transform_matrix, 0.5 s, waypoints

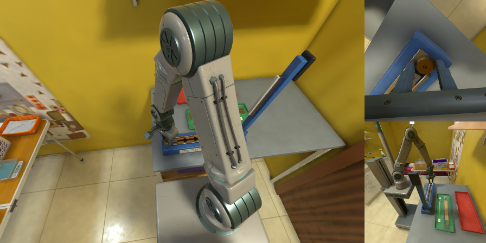R 381 160 89, 0 0 -100, 72 69 0, 36. Base. Head -8 54. Camera -4 140 761, 58 -8 -81, -14 -99 0
matrix: -0.690 0.724 -0.003 0.381 0.724 0.690 0.001 0.160 0.003 -0.002 -1.000 0.089; gripper: 0.036
base: 0.000 0.000 0.000
head: -0.141 0.943

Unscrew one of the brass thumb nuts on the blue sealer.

matrix: 0.301 0.954 -0.001 0.381 0.954 -0.301 0.004 0.159 0.004 -0.002 -1.000 0.089
